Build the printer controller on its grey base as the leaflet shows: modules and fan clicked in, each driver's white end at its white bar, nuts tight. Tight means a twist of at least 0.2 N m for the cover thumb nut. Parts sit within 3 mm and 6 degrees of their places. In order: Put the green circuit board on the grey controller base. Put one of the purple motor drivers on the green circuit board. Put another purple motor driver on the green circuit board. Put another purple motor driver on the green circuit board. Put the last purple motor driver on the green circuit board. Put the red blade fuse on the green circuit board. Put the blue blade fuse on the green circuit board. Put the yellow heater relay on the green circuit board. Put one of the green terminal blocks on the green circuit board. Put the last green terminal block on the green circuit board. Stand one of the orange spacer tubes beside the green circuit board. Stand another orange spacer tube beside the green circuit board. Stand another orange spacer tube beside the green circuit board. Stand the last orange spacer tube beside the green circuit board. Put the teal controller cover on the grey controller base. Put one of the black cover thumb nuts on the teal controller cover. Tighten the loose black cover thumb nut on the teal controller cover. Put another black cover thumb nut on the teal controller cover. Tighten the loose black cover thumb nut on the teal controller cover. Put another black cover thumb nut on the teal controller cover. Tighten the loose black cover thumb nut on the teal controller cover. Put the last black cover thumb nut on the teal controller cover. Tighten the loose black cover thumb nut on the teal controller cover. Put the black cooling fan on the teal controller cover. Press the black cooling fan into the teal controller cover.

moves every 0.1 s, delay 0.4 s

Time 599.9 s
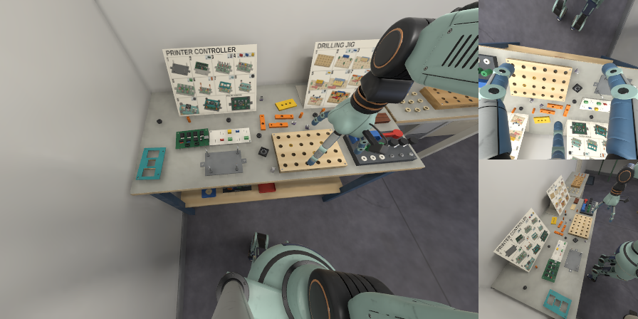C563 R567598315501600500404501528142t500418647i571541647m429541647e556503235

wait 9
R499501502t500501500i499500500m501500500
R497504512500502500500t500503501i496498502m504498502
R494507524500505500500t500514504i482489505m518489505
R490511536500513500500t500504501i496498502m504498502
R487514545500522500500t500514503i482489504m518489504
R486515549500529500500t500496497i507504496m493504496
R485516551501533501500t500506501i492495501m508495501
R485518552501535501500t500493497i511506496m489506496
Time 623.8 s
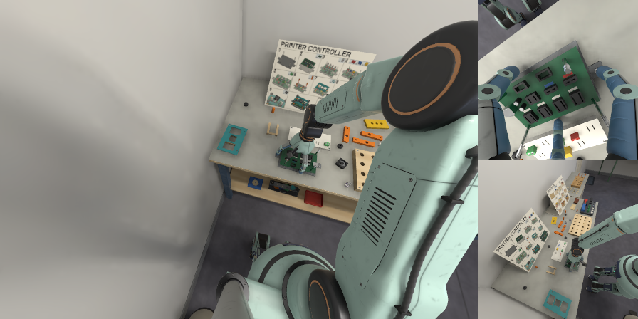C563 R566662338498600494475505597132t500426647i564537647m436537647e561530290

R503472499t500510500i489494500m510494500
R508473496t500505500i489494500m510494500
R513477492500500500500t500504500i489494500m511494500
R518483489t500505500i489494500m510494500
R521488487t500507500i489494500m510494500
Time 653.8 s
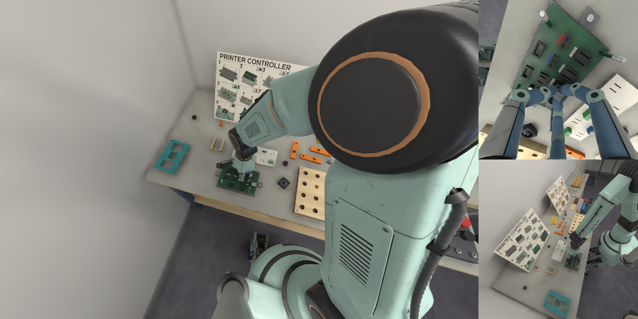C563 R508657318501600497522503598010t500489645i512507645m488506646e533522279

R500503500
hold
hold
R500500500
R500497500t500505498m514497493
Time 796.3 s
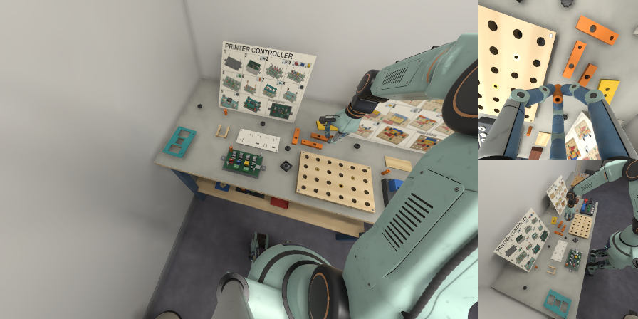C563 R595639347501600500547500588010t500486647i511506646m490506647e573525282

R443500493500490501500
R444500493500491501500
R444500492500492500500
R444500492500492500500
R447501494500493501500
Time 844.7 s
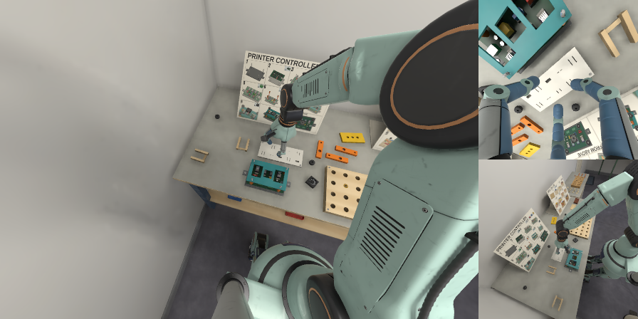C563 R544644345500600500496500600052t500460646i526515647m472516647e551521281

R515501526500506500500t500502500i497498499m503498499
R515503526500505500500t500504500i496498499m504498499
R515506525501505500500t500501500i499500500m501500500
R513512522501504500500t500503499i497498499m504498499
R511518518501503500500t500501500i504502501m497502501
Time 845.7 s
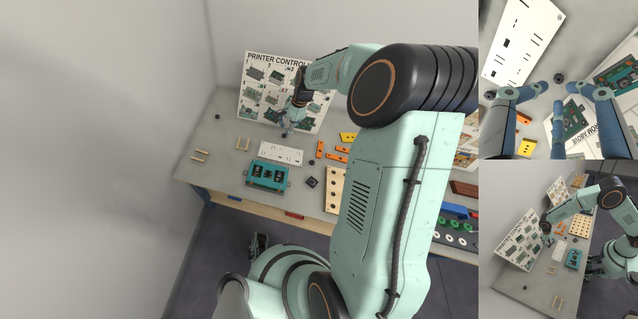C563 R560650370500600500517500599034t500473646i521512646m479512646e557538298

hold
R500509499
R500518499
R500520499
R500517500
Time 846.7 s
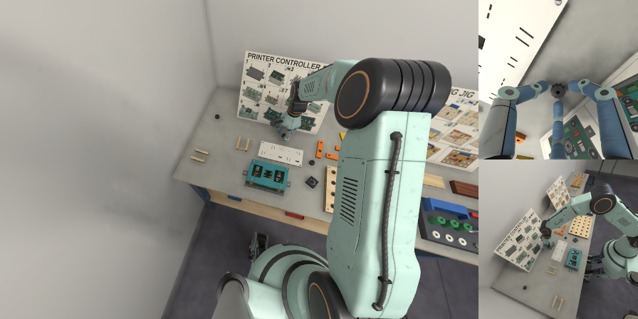C563 R560663371500600500517500598038t500473646i523513646m477514646e557545303

Rt500504500i496498500m503498500
hold
hold
Rt500504500i496498500m503498500
Ri496498500m503498500
Rt500504500i496498500m503498500
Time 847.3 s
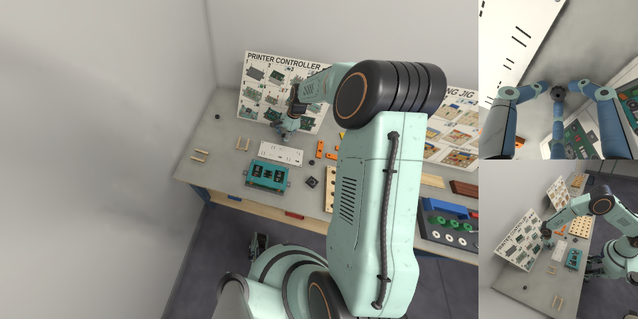C563 R560664371500600500518500598037t500474646i523513646m477513646e558546304

Rt500504500i496498500m503498500
Ri496498500m503498500
Rt500499500i500499500m500501500
Rt500502499i496497498m504498498
Rt500506497i492495495m508496496
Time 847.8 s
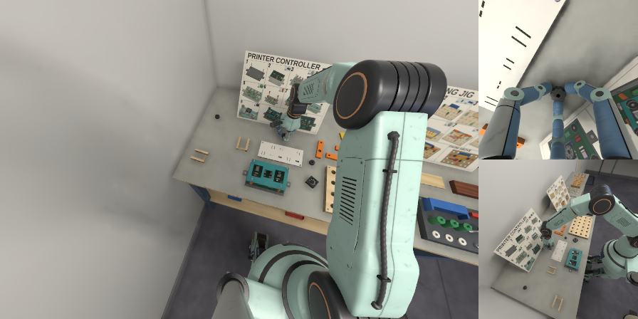C563 R560664371500600500518500598025t500480646i517510646m481511646e558546304

Rt500509496i489494494m510494495
Ri490495495
hold
Rt500507497
hold
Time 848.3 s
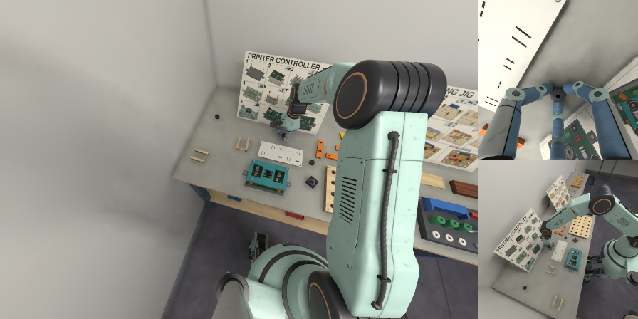C563 R560665370500600500518500598021t500481646i516509646m483510646e558546304

hold
R500494500
R500487500
R500477500
R499469498500498500500
R495462494500487500500
R489460489500474500500
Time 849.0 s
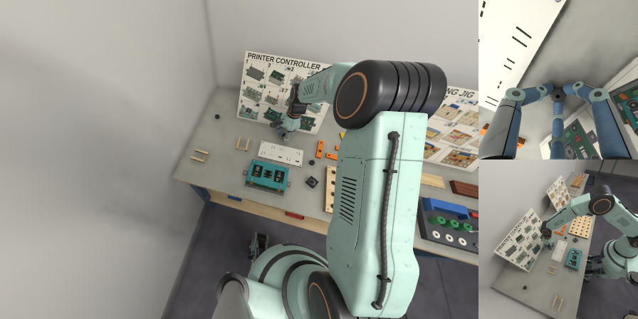C563 R560664370500600500518500598021t500482646i515509645m483509645e558546304

R483467483500462500500
R480481479500455499500
R478491478500451499500
R479496479499450500500i492494496
R480498480499451500500
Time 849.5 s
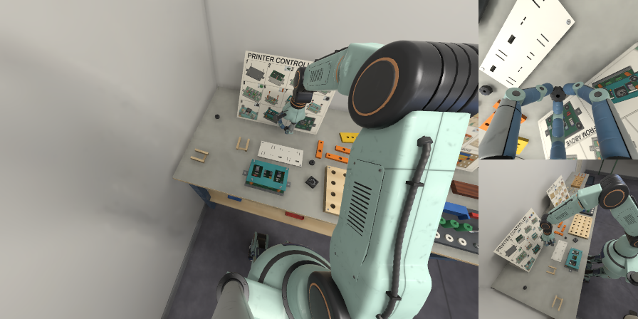C563 R557646368500600501498499600021t500482646i515509645m483509645e556535296

R481499481500451500500
R481500481500450500500
R482500481500451500500
R482500481500451500500
R482500482500452500500
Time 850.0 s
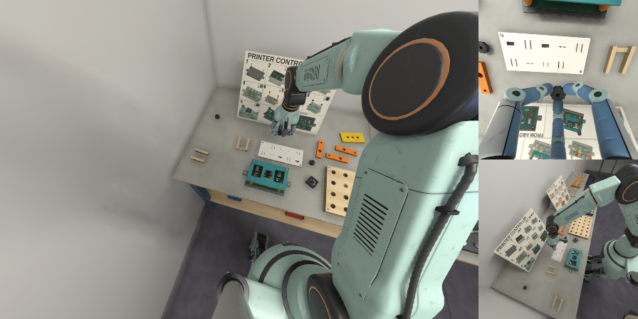C563 R546641357500600501421500561021t500482646i515509645m483509645e552526287

R481500481500451500500
R481500481500452500500
R480500479500451500500
R479500478500450500500
R477501477500451500500
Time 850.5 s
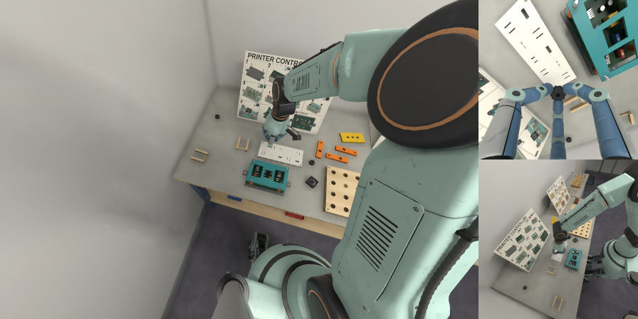C563 R536641347500600501404500472021t500482646i515509645m483509645e548522281

R477503477500454500500
R482509481500462500500
R489514489500473500500
R495511495500485500500
hold
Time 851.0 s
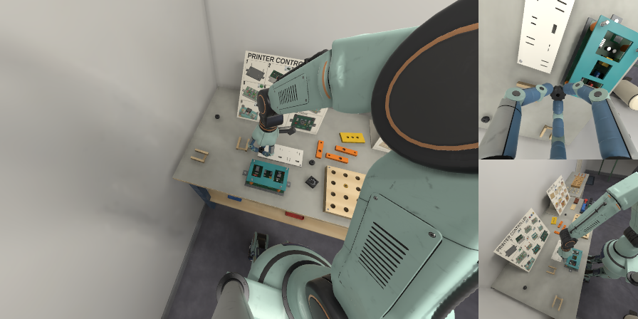C563 R525641335500600500464500407021t500482646i515509645m483509645e544518276

hold
hold
R500503501499494501500
R501506501498489501500
R501505501499492501500
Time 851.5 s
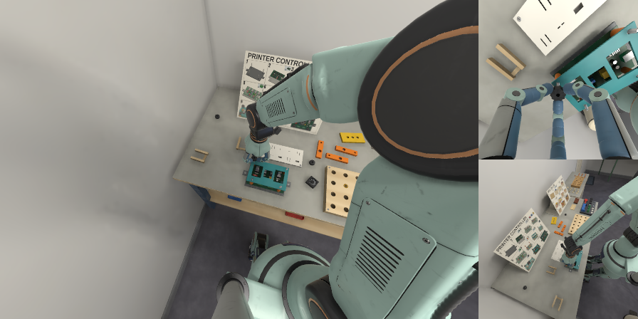C563 R519645329500600500507500400021t500482646i515509645m483509645e541518275

R500503500
R499503499
hold
R499502500
R499502500
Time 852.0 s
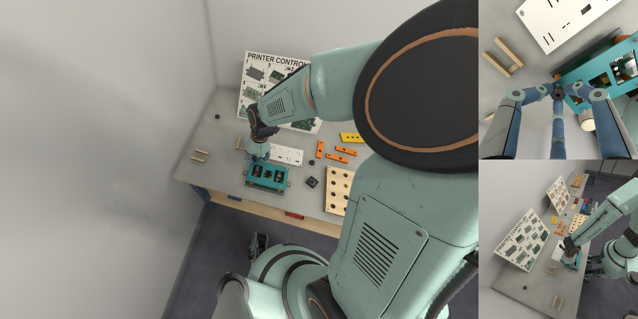C563 R519647330499600499518499402021t500482646i515509645m483509645e541519277

R500503500t500508497m508494496
R500504500
hold
hold
hold
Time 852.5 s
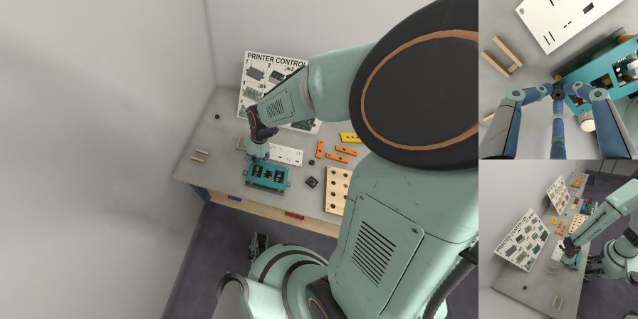C563 R519648330499600499518499402021t500482646i516509646m484509645e541520278

R499502500
R499503500500504500500
R499503499500525499500
R499503499501547499500
R499503500500557499500
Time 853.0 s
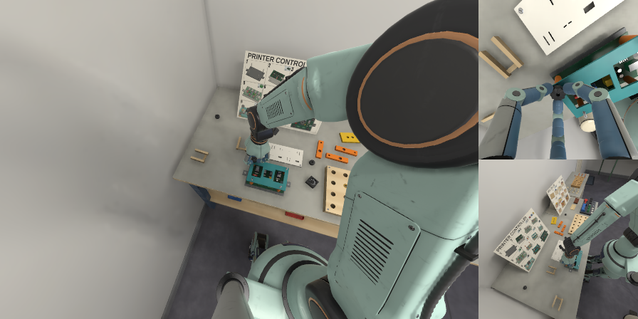C563 R519649330499600499518499402021t500482646i515509646m484509645e541520278

R499502500499559500500
R499502500499560500500
R499503501500561500500m506493497
R499503501500560500500
R500502501499560500500
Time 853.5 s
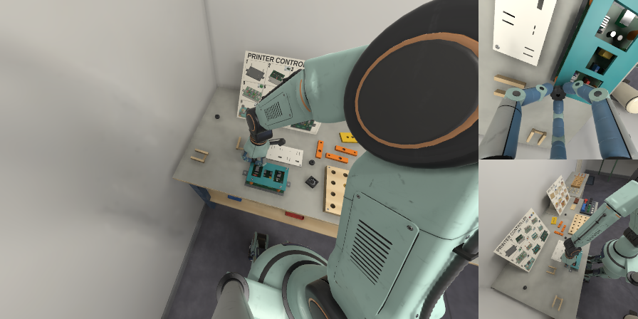C563 R519650330500600500451500413020t500482646i516508646m484509645e540520279

R500502501499561500500
R500503501500560500500
R500503501500560501500
R501502501500560501500
R501502501499560500500
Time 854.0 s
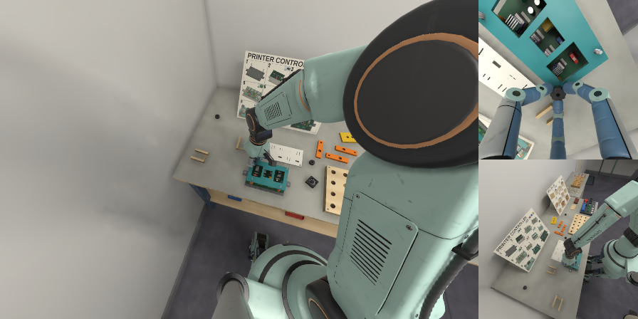C563 R519650330500600500400500507021t500482646i516508646m484509645e540520279

R501503501499560500500
R501503501500561500500
R501503500500560500500
R501503500500559500500
R502503500500560500500
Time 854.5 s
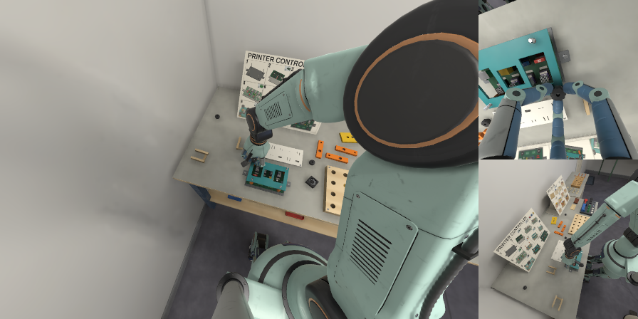C563 R519650330500600500462500593020t500482646i516508646m484509645e540520279

R501502499499561501500i491497496
R501503499499559501500
R501503499499560500500
R501502499500561499500
R501503499500560499500
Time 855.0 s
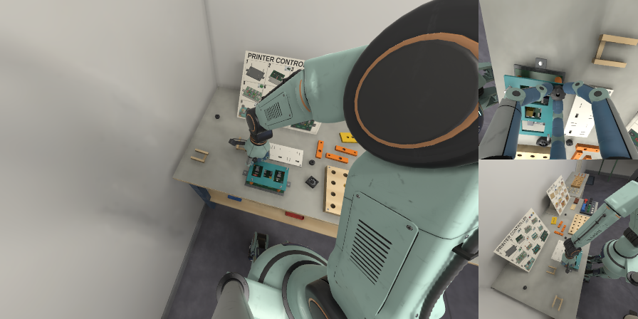C563 R519650330500600500568500574020t500482646i516508646m484509645e540520279

R500503498499560500500
R500503499499561500500
R500503499499557500500t500506497i493497497m505495497
R500502499500535500500t500502499i498499499m502498499
R500502499500513500500t500499500i501500500m499500500
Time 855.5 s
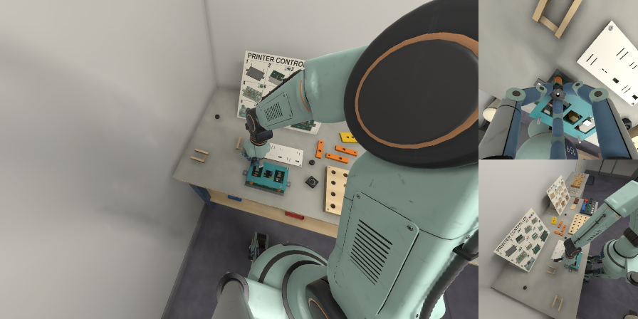C563 R519650330500600500596500472020t500482646i516509645m484508645e540520279

Rt500497500i503502500m497501500
Rt500496500i503502500m496502500
hold
hold
R500498500500475500500t500498501i502501501m499501501
